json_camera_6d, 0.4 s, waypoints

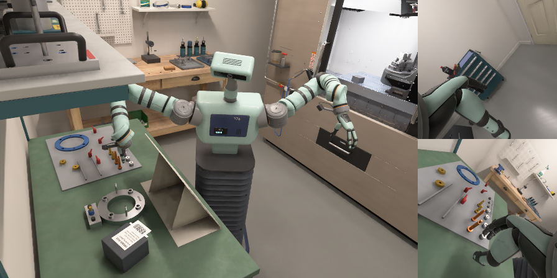R -400 88 1326, -5 86 50, -28 -49 82, 36, tips 13 15 104, 20 64 105, 5 64 105. L 554 9 1191, -5 86 50, -44 -47 77, 81, tips 13 10 103, 18 -89 104, 3 -90 105. Base. Camera 882, 5 -86 -50
{"right": {"position": [-0.400, 0.088, 1.326], "rotation": [-0.958, 0.098, -0.268, -0.281, -0.493, 0.824], "gripper": 0.036, "thumb": [0.013, 0.015, 0.104], "index": [0.020, 0.064, 0.105], "middle": [0.005, 0.064, 0.105]}, "left": {"position": [0.554, 0.009, 1.191], "rotation": [-0.899, 0.184, -0.398, -0.436, -0.468, 0.768], "gripper": 0.081, "thumb": [0.013, 0.010, 0.103], "index": [0.018, -0.089, 0.104], "middle": [0.003, -0.090, 0.105]}, "base": [0.000, 0.000, 0.000]}

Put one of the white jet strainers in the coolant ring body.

{"right": {"position": [-0.397, 0.058, 1.380], "rotation": [-0.986, -0.118, 0.116, 0.159, -0.489, 0.857], "gripper": 0.036, "thumb": [0.013, 0.015, 0.104], "index": [0.020, 0.064, 0.105], "middle": [0.005, 0.064, 0.105]}, "left": {"position": [0.554, 0.010, 1.191], "rotation": [-0.899, 0.184, -0.398, -0.436, -0.469, 0.768], "gripper": 0.081, "thumb": [0.013, 0.010, 0.103], "index": [0.018, -0.089, 0.104], "middle": [0.003, -0.090, 0.105]}, "base": [0.000, 0.000, 0.000]}
